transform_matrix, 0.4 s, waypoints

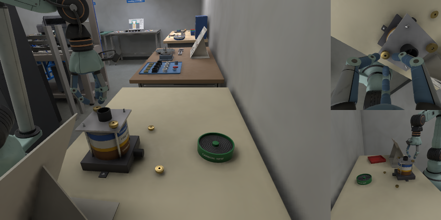R 253 104 197, 0 -1 -100, -1 -100 1, 33, tips 0 -24 147, 21 12 147, -21 12 147. Base. Camera 500 -430 431, -4 88 -47, 100 2 -5
matrix: 1.000 -0.008 -0.001 0.253 -0.008 -1.000 -0.006 0.104 -0.001 0.006 -1.000 0.197; gripper: 0.033; thumb: 0.000 -0.024 0.147; index: 0.021 0.012 0.147; middle: -0.021 0.012 0.147
base: 0.000 0.000 0.000

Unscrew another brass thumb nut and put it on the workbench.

matrix: 1.000 -0.012 -0.006 0.252 -0.012 -1.000 -0.002 0.104 -0.006 0.002 -1.000 0.173
